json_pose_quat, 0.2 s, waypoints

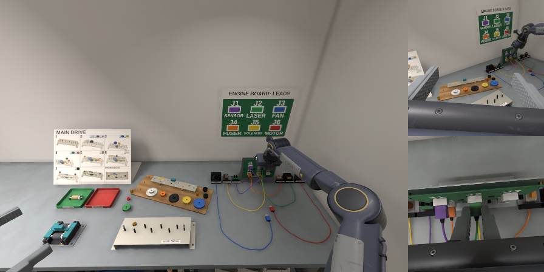R 732 -319 118, 48 0 -88, -1 -100 -1, 16. L 258 325 372, 85 -52 -7, -52 -83 -17, 110. Base. Camera 63 -3 682, 87 -2 -49, -3 -100 0
{"right": {"position": [0.732, -0.319, 0.118], "rotation": [0.003, -0.968, 0.007, -0.249], "gripper": 0.016}, "left": {"position": [0.258, 0.325, 0.372], "rotation": [0.129, 0.685, -0.257, 0.669], "gripper": 0.110}, "base": [0.000, 0.000, 0.000]}

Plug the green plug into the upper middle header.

{"right": {"position": [0.731, -0.319, 0.119], "gripper": 0.031}, "left": {"position": [0.257, 0.325, 0.372], "rotation": [0.129, 0.685, -0.257, 0.670]}}
